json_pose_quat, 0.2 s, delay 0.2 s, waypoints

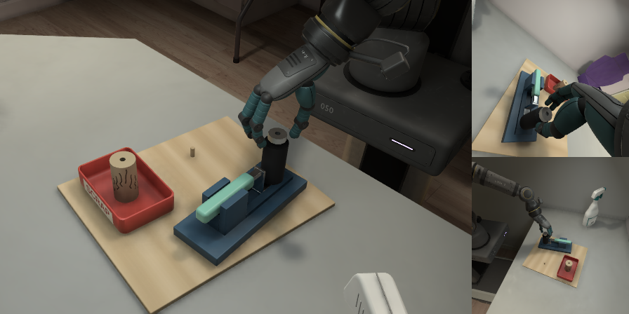R 479 43 867, -2 -1 -100, 85 -53 -1, 34, tips 12 16 104, 20 63 105, 5 62 105. Camera 918 315 1259, -61 -46 -65, -65 76 6
{"arm": {"position": [0.479, 0.043, 0.867], "rotation": [0.001, -0.875, -0.485, 0.009], "gripper": 0.034, "thumb": [0.012, 0.016, 0.104], "index": [0.020, 0.063, 0.105], "middle": [0.005, 0.062, 0.105]}}

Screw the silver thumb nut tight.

{"arm": {"position": [0.479, 0.042, 0.869], "rotation": [-0.005, -0.648, -0.762, 0.004], "thumb": [0.012, 0.017, 0.104]}}
